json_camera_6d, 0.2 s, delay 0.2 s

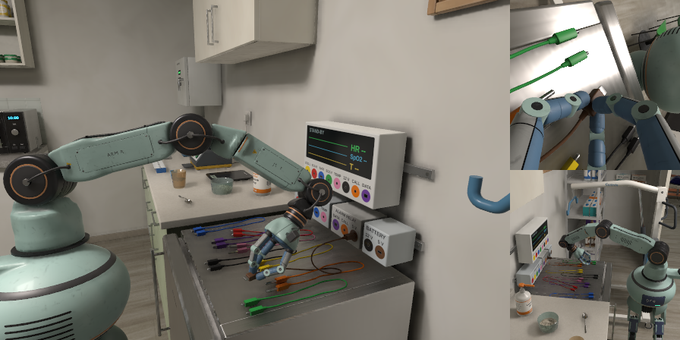R 1 249 789, -62 76 -21, -74 -49 46, 9, tips 0 -15 146, 5 3 142, -13 10 146. Base. Camera 483, 0 -97 -24
{"arm": {"position": [0.001, 0.249, 0.789], "rotation": [-0.246, -0.436, -0.866, -0.744, -0.487, 0.457], "gripper": 0.009, "thumb": [0.000, -0.015, 0.146], "index": [0.005, 0.003, 0.142], "middle": [-0.013, 0.010, 0.146]}, "base": [0.000, 0.000, 0.000]}

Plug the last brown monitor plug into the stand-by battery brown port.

{"arm": {"position": [0.004, 0.224, 0.783], "rotation": [-0.379, -0.449, -0.809, -0.718, -0.409, 0.563], "gripper": 0.000, "thumb": [0.000, -0.008, 0.142], "index": [0.004, 0.003, 0.141], "middle": [-0.004, -0.002, 0.140]}, "base": [0.000, 0.000, 0.000]}
